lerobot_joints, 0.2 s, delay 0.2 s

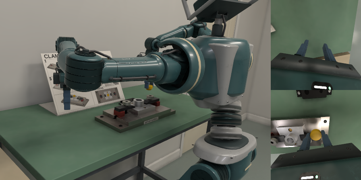R joints 116 25 -113 112 -72 72 69, 386 -68 129, 0 0 -100, 17 -99 1, 36. L joints 110 87 -104 114 -87 95 -91, 360 420 131, 0 0 -100, -88 48 0, 50. Torso joints 380. Base. Camera -401 874 431, 66 -71 -26, -72 -69 7
{"right_j1.pos": 115.9, "right_j2.pos": 25.5, "right_j3.pos": -112.6, "right_j4.pos": 112.1, "right_j5.pos": -71.8, "right_j6.pos": 72.3, "right_j7.pos": 69.5, "right_grip.pos": 33, "left_j1.pos": 109.8, "left_j2.pos": 87.0, "left_j3.pos": -103.9, "left_j4.pos": 114.1, "left_j5.pos": -86.7, "left_j6.pos": 95.0, "left_j7.pos": -91.4, "left_grip.pos": 46, "t1.pos": 379.9, "forward.pos": 0.0, "left.pos": 0.0, "turn_left.pos": 0.0}

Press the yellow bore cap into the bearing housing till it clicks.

{"right_j1.pos": 114.8, "right_j2.pos": 10.3, "right_j3.pos": -108.3, "right_j4.pos": 107.6, "right_j5.pos": -69.8, "right_j6.pos": 70.8, "right_j7.pos": 80.2, "right_grip.pos": 23, "left_j1.pos": 109.7, "left_j2.pos": 87.1, "left_j3.pos": -103.9, "left_j4.pos": 114.1, "left_j5.pos": -86.7, "left_j6.pos": 95.0, "left_j7.pos": -91.5, "left_grip.pos": 46, "t1.pos": 380.3, "forward.pos": 0.0, "left.pos": 0.0, "turn_left.pos": 0.0}
